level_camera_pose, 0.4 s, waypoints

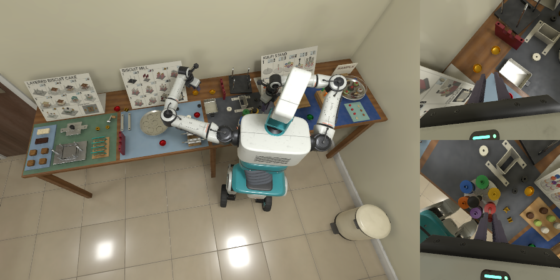R 331 1184 819, -2 100 1, 71 0 70, 12. L -113 1211 1015, 21 93 31, 83 0 -56, 26. Base. Camera 2175, -1 89 45, 100 2 0
R583796455498600501571500570012 L472803504521593531583500444026 B500500500

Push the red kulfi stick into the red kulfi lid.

R583807455498600501571500570000
